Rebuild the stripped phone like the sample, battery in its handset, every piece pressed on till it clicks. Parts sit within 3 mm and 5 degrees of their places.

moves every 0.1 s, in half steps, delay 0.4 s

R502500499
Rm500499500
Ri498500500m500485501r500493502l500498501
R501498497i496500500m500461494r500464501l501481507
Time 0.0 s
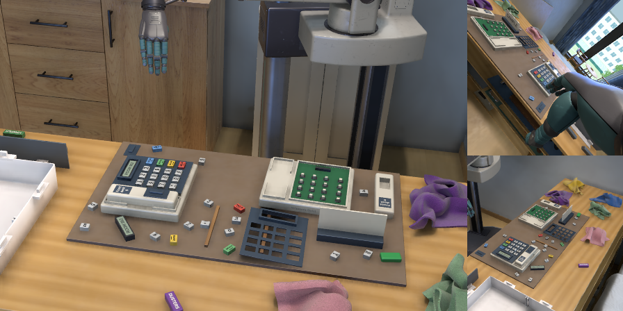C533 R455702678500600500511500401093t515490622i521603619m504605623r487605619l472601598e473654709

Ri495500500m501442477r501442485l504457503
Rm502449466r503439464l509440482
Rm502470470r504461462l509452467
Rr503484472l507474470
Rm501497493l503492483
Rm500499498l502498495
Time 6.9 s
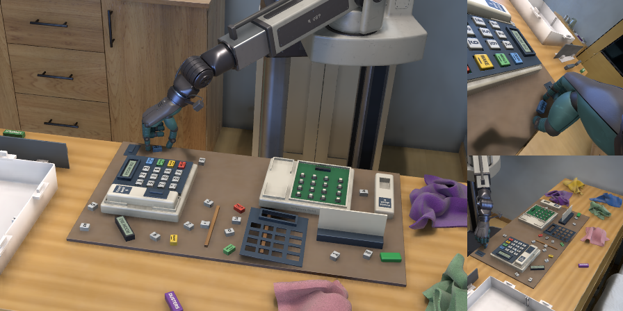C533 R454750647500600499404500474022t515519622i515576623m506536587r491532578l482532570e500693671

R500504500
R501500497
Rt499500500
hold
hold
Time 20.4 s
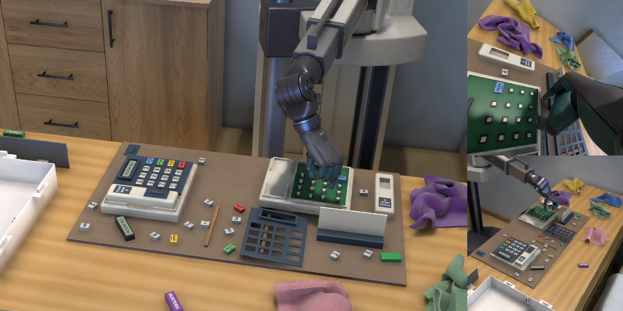C533 R556732582493599508573511432019t515521622i515574623m506536587r492531578l482532570e546676617

R393506428492570503500
R392510438492568503500
R395514450492564503500
R404520461495556503500
R419524473496546505500
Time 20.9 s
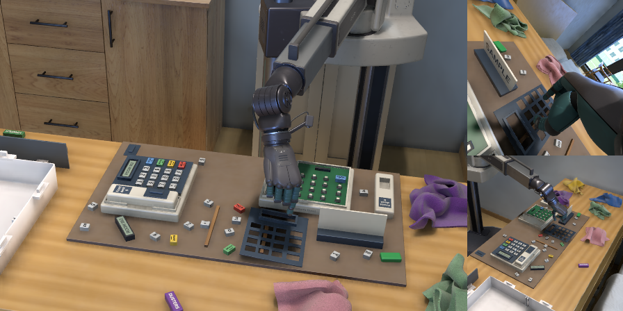C533 R532732559500600506518506402019t515521622i515575623m506536587r492531578l482532570e534678604

R442528482496534505500
R466530491498520504500
R486524497499508503500
hold
R500502500
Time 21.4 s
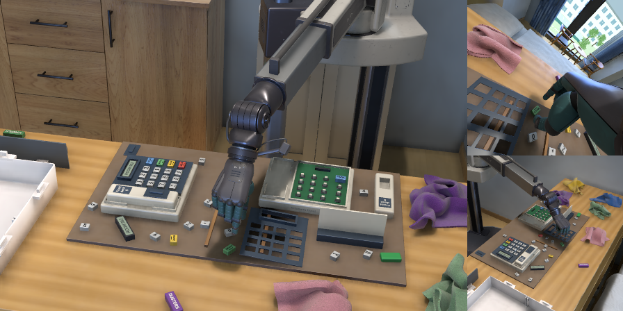C533 R506736546501600502465502407019t515521622i515575623m506536587r492531578l482532570e523682595

hold
hold
hold
hold
hold
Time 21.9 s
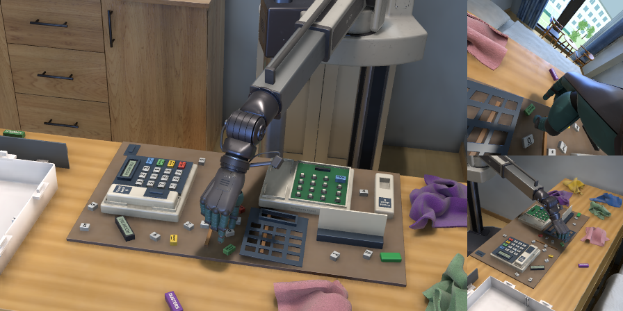C533 R501741545499600500456500410019t515521622i515575623m506536587r492531578l482532570e522687593

R505512497499504498500
R510522496499506498500
R511530495
R510532496500502500500
R505528497
R502520499
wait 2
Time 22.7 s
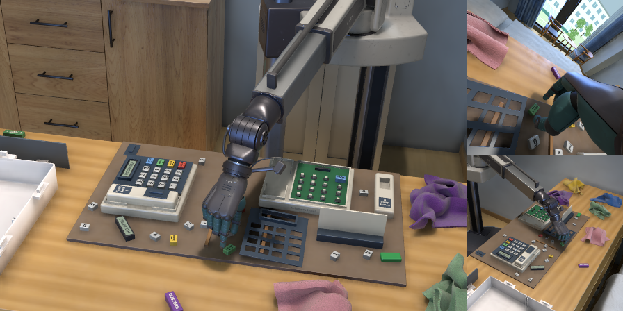C533 R503745544500600500454500411019t515521622i515575623m506536586r492531578l482532570e524690593

R500500500
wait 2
R500504500
R500506500
hold
R501504497
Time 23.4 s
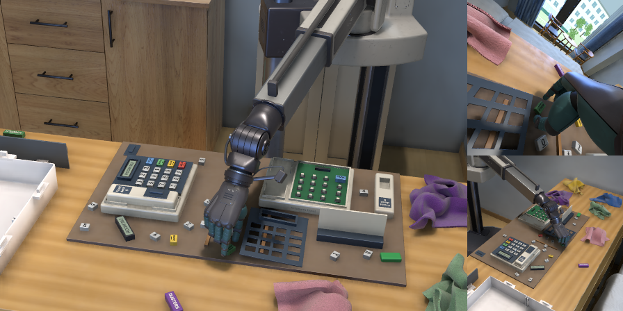C533 R503749544500600500453500412019t515521622i515575623m506536587r492531578l482532570e524694592

R501506497
hold
R500504500
R500504500
R502504499
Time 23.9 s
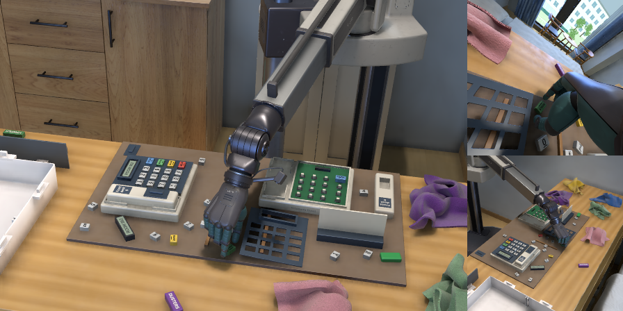C533 R503750544500600500453500412019t515521622i515575623m506536586r492531578l482532570e524695592

R502500499
hold
hold
hold
hold
hold
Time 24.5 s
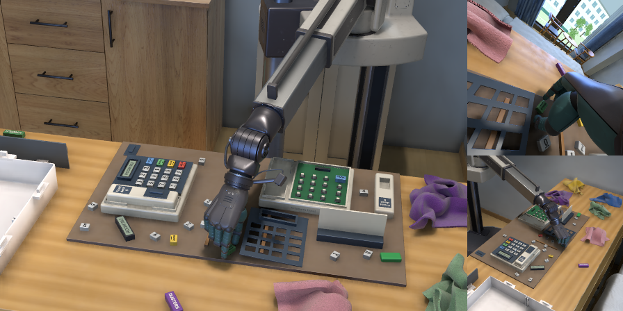C533 R503751544500600500453500412019t515521622i515575623m506536586r492531578l482532570e524696592

R500498500
R498496501t501501500i500496500
Rt500505500i500493500
R500502500i500492499
R501502497501498502500t500504500i500493499
Rt500504500i500495499
R500500500500500500500t500504500i500499500
Rt500501500i500504501
Rt500504499i500499500m500499499r500500498l501500499
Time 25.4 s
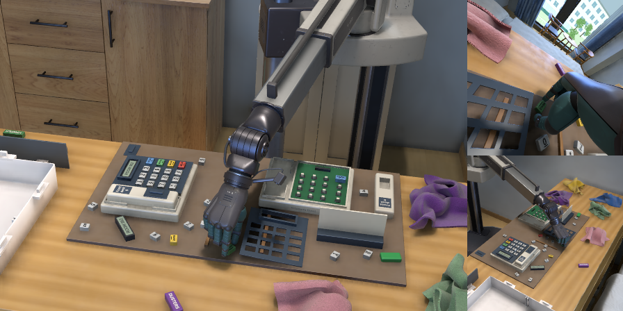C533 R503751545500600500453500412013t515524622i515568623m506536586r492531578l482532570e524695593

Rt501508497i501493498m500498496r500499496l501499497
Rt501513496i502487497l502499496
Ri502489498m500498496r500499496l502499496
Rt501511497m500498496r500499496l502500496
Rm500498496r500499496l501499496
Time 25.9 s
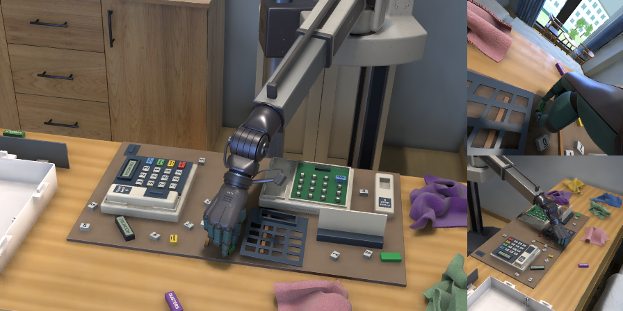C533 R503751545500600500454500411009t515527622i515568623m506536586r492531578l482532570e524696593

R502496499i501489498m500499496r500499496l501499496
R502480499m500499496r500499496l500499496
R506462501500502500500m500499496r500499496
R527440509502514499500m500499496r500499496
R552428519503528498500m500499496r500499496l501501498
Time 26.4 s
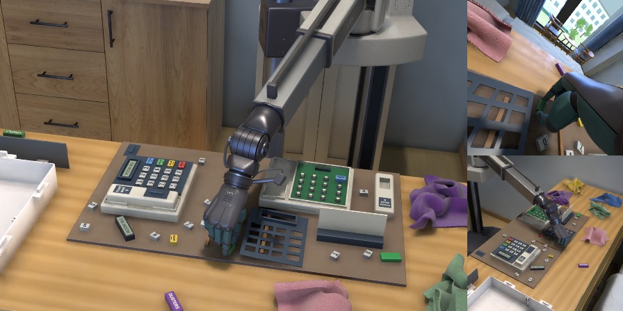C533 R503751545500600500454500411005t515529621i516566623m507533580r492530573l484531563e524696593

R582440536503542498500
R603456551503554498500m500500497r500500497l500501499
R609476564503556498500
R610486573503556498500
R605494580503556498500m500501498r500501498
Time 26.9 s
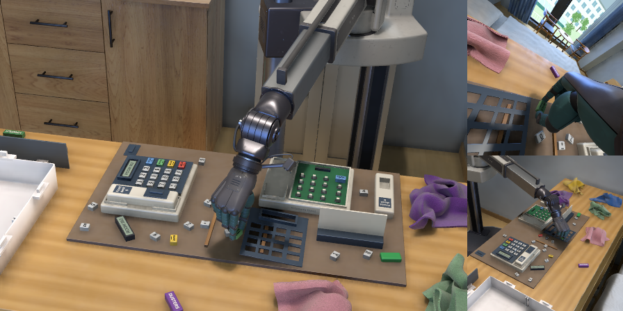C533 R508739547501600501445501417004t515529621i516566623m507532574r492528568l483530559e531685594

R603500584504554495500
R599504586504552495500
R597504590504550495500
R592506589502548496500
R585510586502544496500
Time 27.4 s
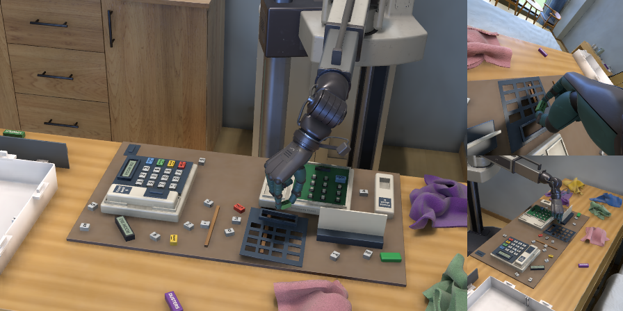C533 R537732564503600501411504454004t515529621i516566623m507532571r492528565l483531557e564678604

R570514574504536495500
R556518559504530495500
R535522537503518498500
R520522520502510499500
R508514509
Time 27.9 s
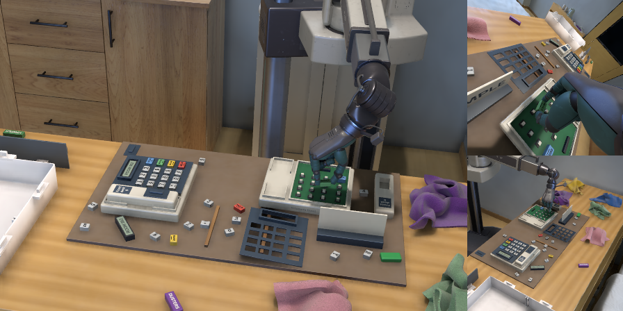C533 R561733588507600499400507497005t515529621i516566623m507533570r492529565l483531557e587678617

hold
hold
hold
hold
hold
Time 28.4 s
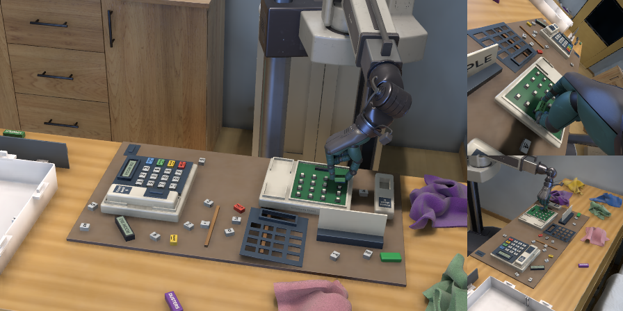C533 R570738597508600498401508513005t515529621i516566623m507533570r492529565l483531557e595681623

hold
R502504499503504501500
R503506501506508501500
R503508501507508503500
R502508499t502510497r499500498l501500500
R499508498
R499508498
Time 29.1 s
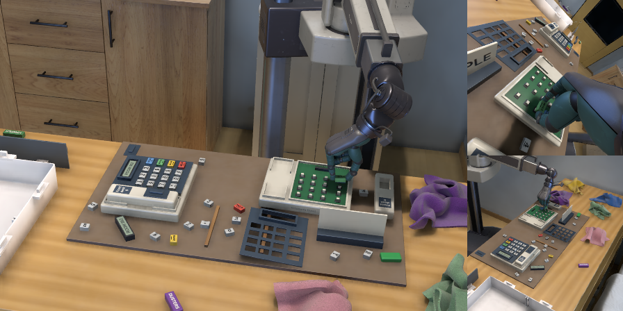C533 R571738598508600500401508515005t515529621i516566623m507533570r492529565l483531557e595682622

R499510498
R499510498
R499508498
R500506500
R500506500
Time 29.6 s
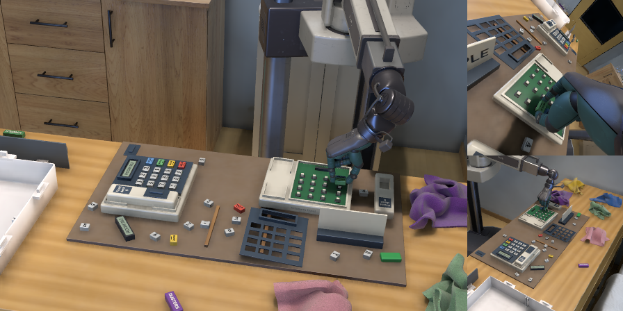C533 R571740598507600502402506518005t516529621i516566623m507533570r492529564l483531556e596684620

R499506498
R499506498
hold
hold
hold
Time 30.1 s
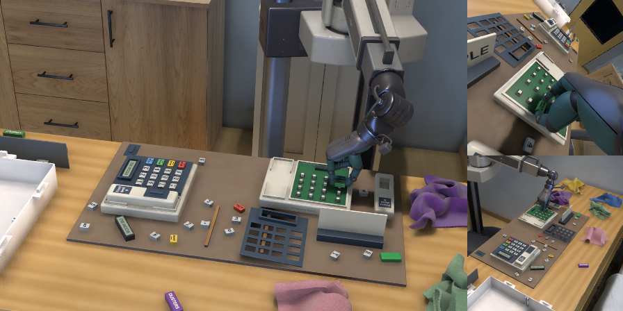C533 R571742598507600502402506518005t516529621i516566623m507533570r492529564l483531556e596685620

Rt501505499i501495499r500500499l500500501
Rt500499500i500499500r500500501l499500500
Ri500501500r499500500l501500500
Rt500499500r500500499l501500500
Ri500501500r500500499
Rt500499500
Rt500496500i500504500
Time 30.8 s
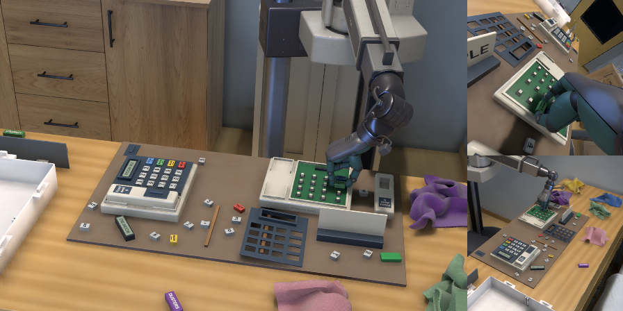C533 R571743598507600502402506518006t516528622i516567623m507533570r492529565l482531556e596686620

Ri500503500
Ri500503500m500500503r500500503l500500505
Rt500498500m500501510r500501506
Rm500501507l500501510
Rm500502510l500501505
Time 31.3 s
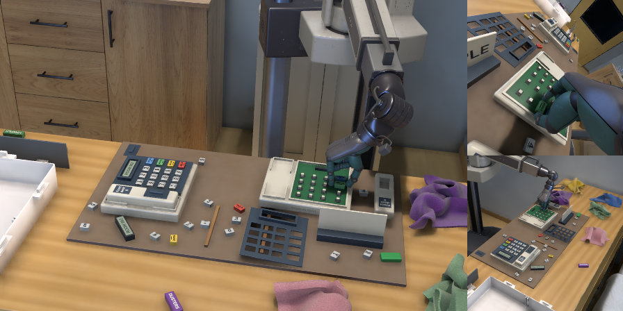C533 R571743598507600502402506518010t515526622i516570623m507533570r492528565l483531556e596686620

Rm500502507r499502505l500500506
R497500499i500501500m499502507r499502505l500500505
Rt500497501i500503500m499501503r500501503
R497496499m500501503r500501503
R501486497501500497500i499502500r500500502l500501502
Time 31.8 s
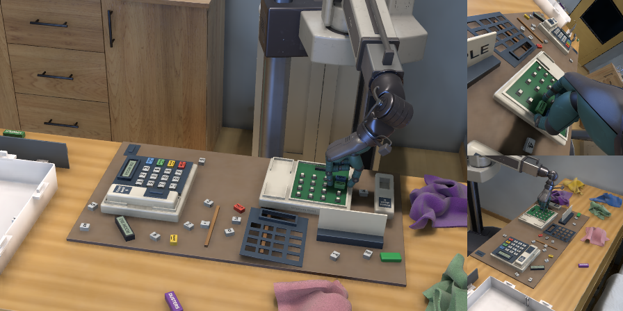C533 R571743598507600502402506518015t515523622i516572623m507534581r492530571l482531564e596686620

R503472498500500496500t500499500m500501501
R516472499496500493500t500505500i500496500l500501502
R533486500494500490500t500504500i500495500
R532500499494500490500t500507498i500493499m500500499r500500499l501501500
R515502498t500501500i500497500m500500501r500500499l500501501
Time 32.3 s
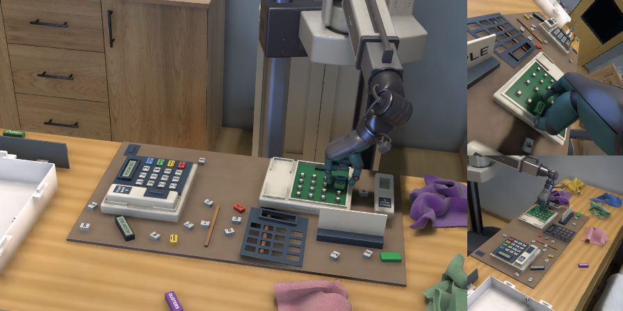C533 R571741598508600502402508518020t515520622i515575623m507536587r491531578l482531569e595685620

Rt500501500i500498500
Rt500504499i500495499m500499499r500500499l501500500
Rt500501500i500499500m500500499r499500500l501500501
Rt500501500i500501500m500500499r499500500
Rm500500501r500499500l500500501
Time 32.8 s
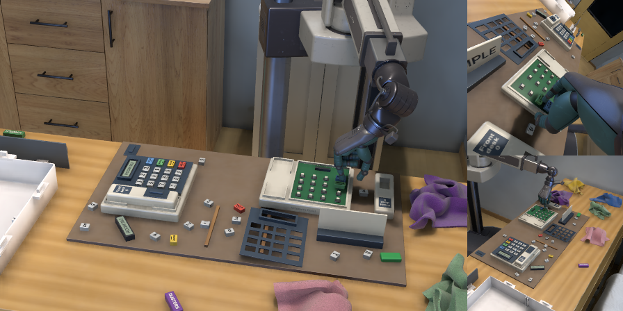C533 R577738598514599498403514517011t515526622i515568623m506536587r491531578l482532570e597681622

Rr501500500
Rr500500499
R500504500
R500508500
R499512498
R499514498
R499514498
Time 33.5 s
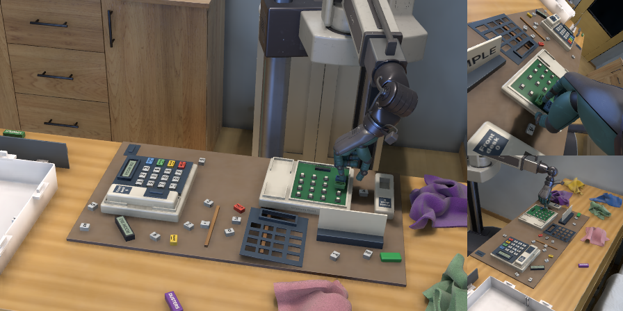C533 R577738598514599498403514517010t515527622i515568623m506536587r491531578l482532571e597681622

R502518499500502500500
R502520499i500502500
hold
Ri500504500
Ri500505500
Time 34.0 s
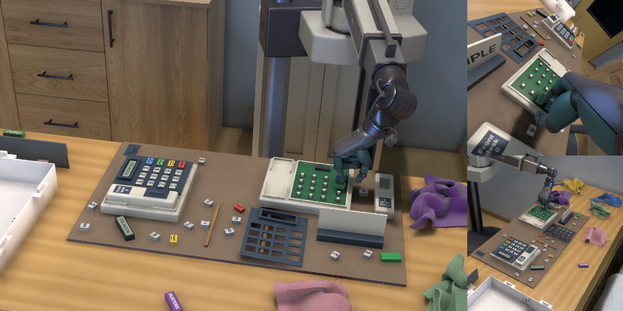C533 R577740598513599498402513517009t515527622i515566623m506536587r491531578l481532571e597682622

hold
R503510498i500503501
R503500498
R503490498
R499480498i499504500
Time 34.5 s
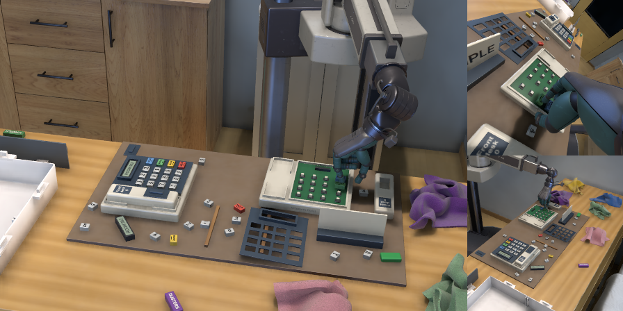C533 R576740598512599497402512518009t515527622i515566622m506536587r491531578l481532571e598683622

R485472495500494500500t500499500i500501500
R462472484501486502500
R431478473499476503500i500499500
R399484464500466504500
R381490462500458507500
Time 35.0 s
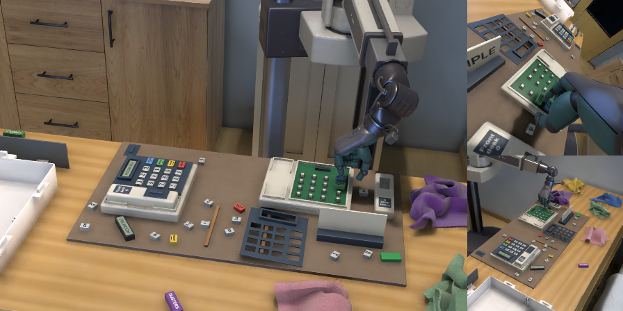C533 R577737598513599498402514517010t515527622i515570623m506536587r491531578l481532571e597681622

R374494461498454508500
R370498466498452508500
R368500470496450509500
R369504476496448509500
R374508485494448509500
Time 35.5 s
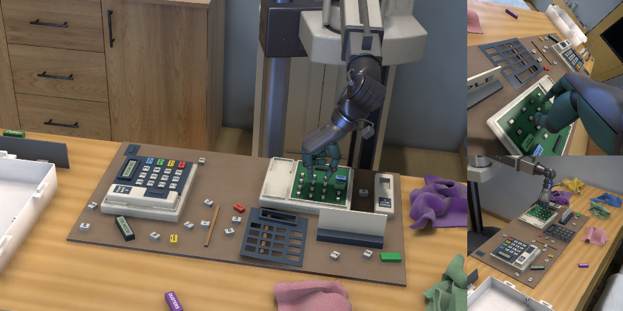C533 R553733590510599502401510489011t515526622i515569623m506536587r491531578l481532571e581677621

R389516492494452509500
R409524498495458508500
R439530501496472505500
R467532500497484502500
R487526501
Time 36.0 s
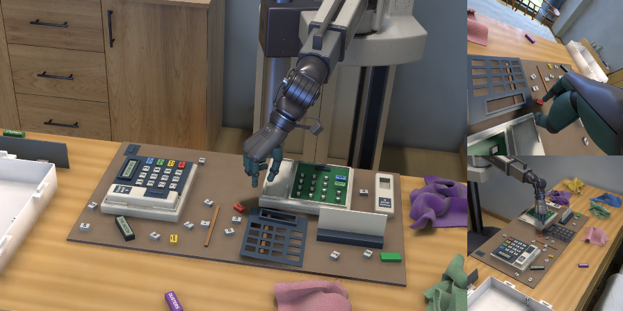C533 R519734584503600502417504445011t515526622i515569623m506536587r491531578l481532571e551678623

hold
hold
hold
hold
hold
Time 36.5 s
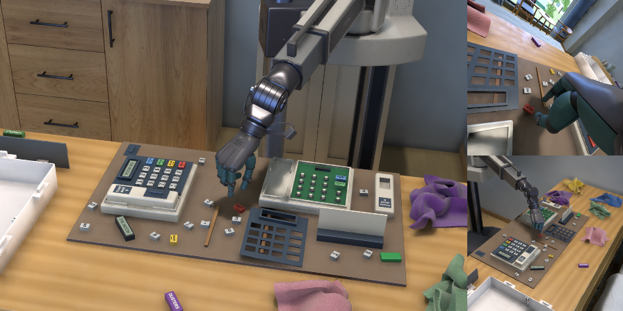C533 R507740584500600500428500430011t515526622i515569623m506536587r491531578l481532571e536685628

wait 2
R505512492
R510524489500498500500
R510532489
R509534492
R506532494
R502528496t500501500i500496499
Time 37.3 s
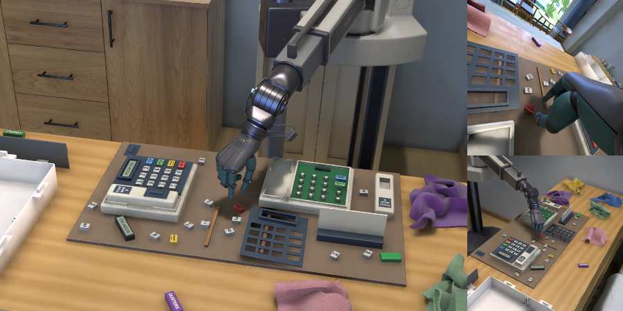C533 R508742584500600500428500430011t515526622i515569623m506536587r491531578l481532571e537686627

R501520497t500504500i501493499
R499510498i501495499
R500504500t500504500i500500501
Rt500504500
Rt500504500
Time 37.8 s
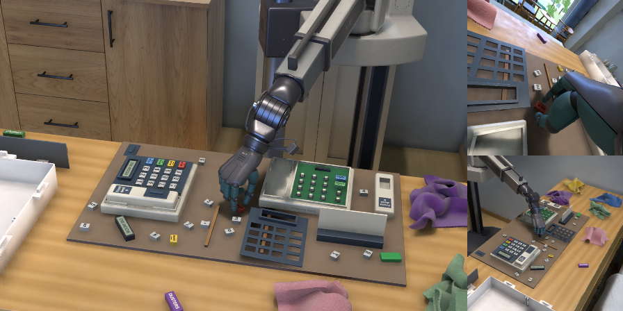C533 R509750582500600500429500430009t515527622i515567623m506536587r491531578l481532571e538693626

Rt500504500i500498500
Rt500504500i501496499
Rt500504500i501495499
Rt500499500i499500500
Rt500504498i500496500m500500498r500499498l501500499
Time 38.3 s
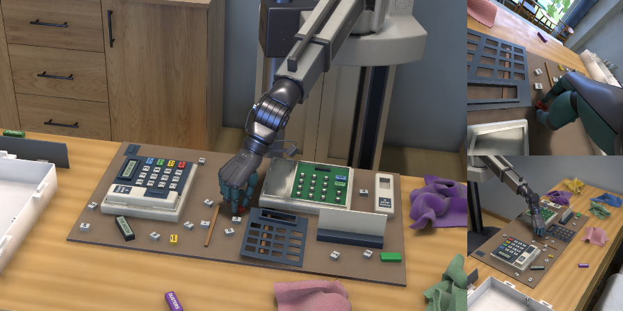C533 R509751582500600500429500430002t515533622i515565623m506536587r491531578l481532571e538694626

Rt501509496i501491498m500498496r501499496l502499497
Rt501511496i502489498m500498496l502499496
R501498497m500498496r500499496l502499496
R502482499t501511496i502489497m500498496r500499496l502499496
R508462497500498500500i501489497m500498496r500499496l501499496
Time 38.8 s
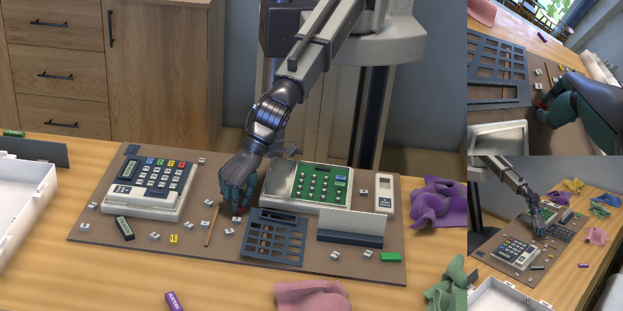C533 R509751582500600500429500430000t515535622i516563622m506536586r491531578l482532570e538694626

R532442494500492500500m500499496r500499496l501500496
R560432490502484499500m501499496r500499496l501500497
R592442489503476498500m501499496r500499496l501500497
R617464490505468497500m500499496r500499496
R632484495505464497500m500499496r500499496l500500498
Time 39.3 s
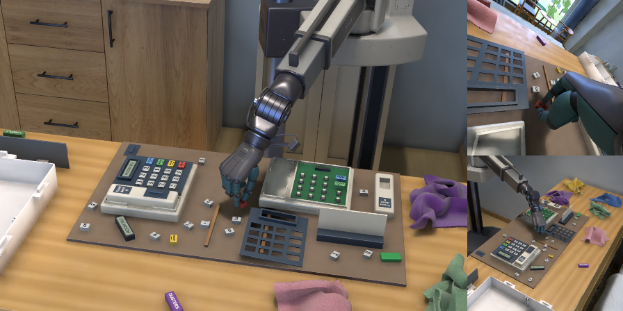C533 R510745582500600500429500429000t515536621i516562622m506533580r492530572l483530563e538691626

R632494499505464497500
R629500506505464497500m500500497r500500497l500501499
R621506511505466497500
R601510514504470495500
R581514513504476495500m500501498r500500497l501501499
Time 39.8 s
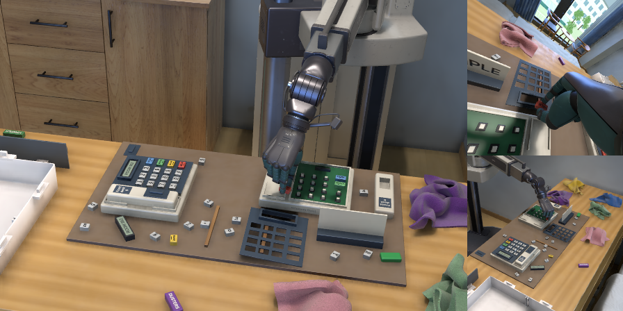C533 R539734580501600503450503413000t515536621i516562622m507531574r492528567l483530559e555680627

R555518508503484498500
R531522504502490499500
R513516501
R503506501
hold
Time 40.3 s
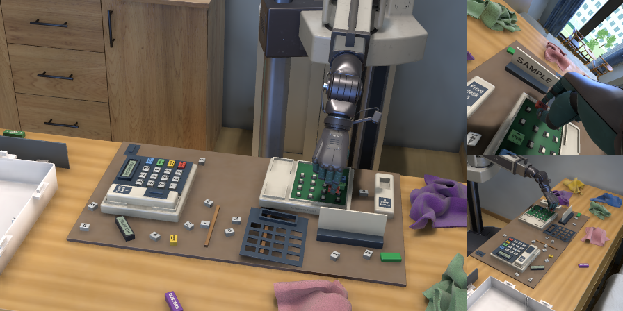C533 R566736584501600508475508403000t515536621i516562622m507532571r492528565l483531557e573680632

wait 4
R497502499
R494506499498502497500
R493508497
R496510498
R499510498
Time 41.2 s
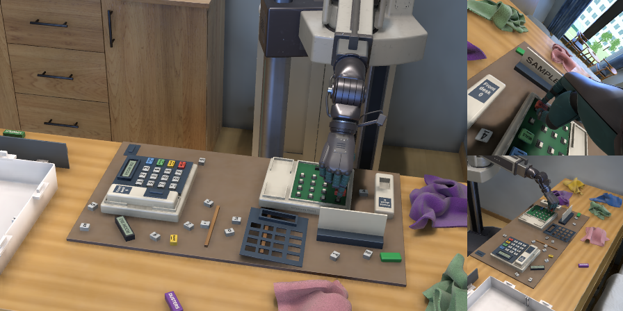C533 R569739584501600508478508403000t515536621i516562622m507533570r493528564l483531556e575682632

R500510500
R500508500
R499508498
R501508497
R501506497
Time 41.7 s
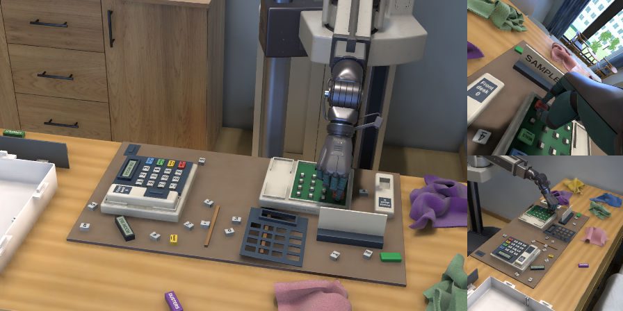C533 R568741584503600507477507403000t515536621i516562622m507533570r493528564l483531556e574684633

R500504500
hold
R499500498
hold
Rt502512496r499501499l500500501
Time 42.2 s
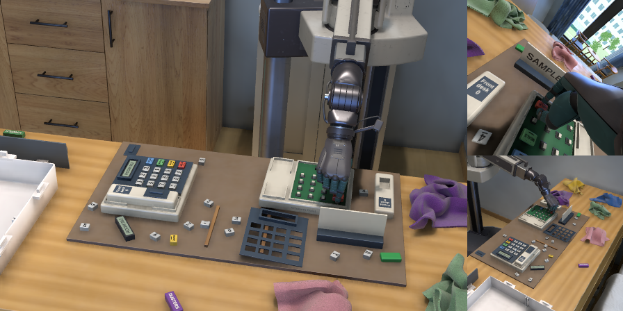C533 R568743584503600507477507403000t515536621i516562622m507533570r493528564l483531556e574685632

Rt501506498i501494499r500500499
Rt499500500i500499500r500499500l501500500
Rt500499500i500501500r500499500l501500500
hold
Rt500499500i500501500
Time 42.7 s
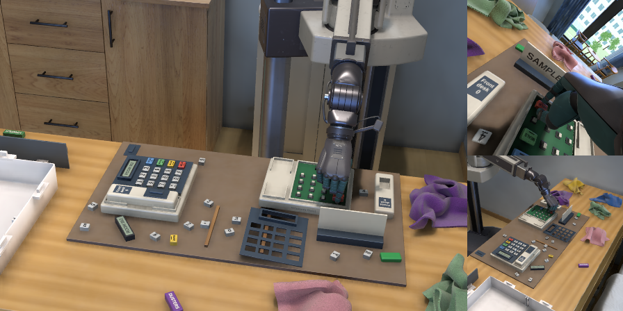C533 R568743584503600507477507403000t515536621i516562622m507533570r492529564l483531556e574686633

Ri500501500r500501500
Rt500499500i500502500
hold
Rt500499500m500500502r500500501l500500502
Rt500495500i500502500m500500506r499501506l500499505
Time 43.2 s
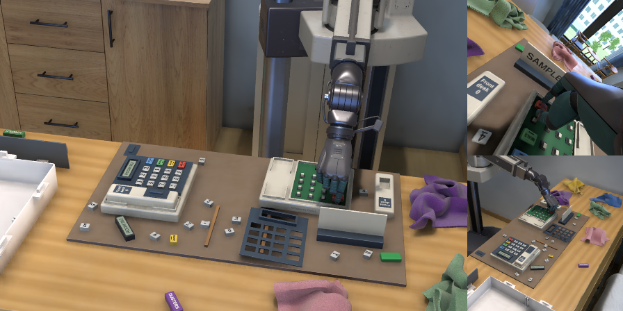C533 R568743584503600507477507403000t515533622i516563622m507533570r492528564l483531556e574686632

Rm500500506r499501506l500499505
Rm500500505l500499504
Rt500499500i499502500m500501503r500500502l500500502
Rm500501503r500500501l500501502
Ri499502500
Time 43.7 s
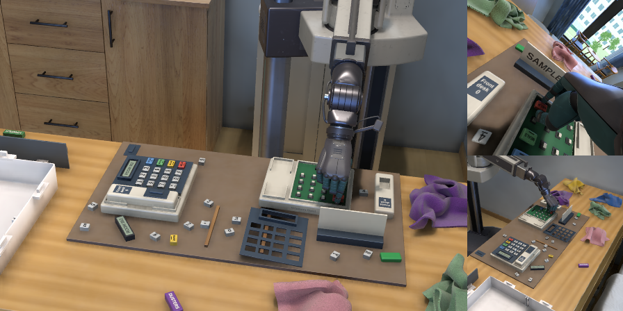C533 R568743584503600507477507403003t515530622i516565623m507532574r492529568l483530559e574686633

R500502496i500502500l500501502
R500500496t500497500i500505500
R500496496i500506500
R500486500502500499500i500507500
R499472503504500500500i500504500m499501502r500500501l500500502
